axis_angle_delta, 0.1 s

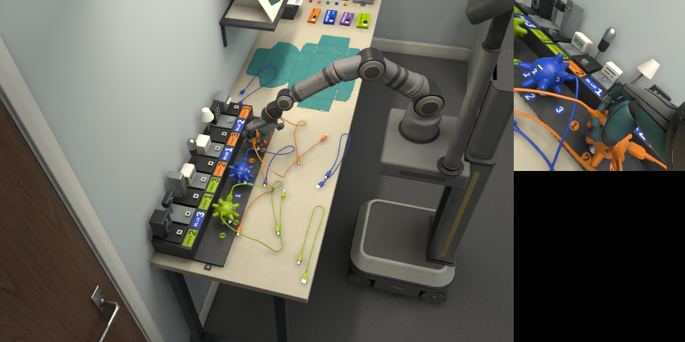R 642 210 96, 3 22 -98, 98 19 7, 5, tips 15 26 90, 16 51 92, 5 38 53. Base. Camera 175 1431 1491, 23 -60 -77, -96 -28 -7

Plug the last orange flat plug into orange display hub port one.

position: 0.1 -0.1 0.3; rotation: 0.92 0.18 -0.34 8.9; gripper: 0.0; thumb: 0.1 0.7 -0.3; index: 0.1 -0.8 -0.4
base: 0.0 0.0 0.0
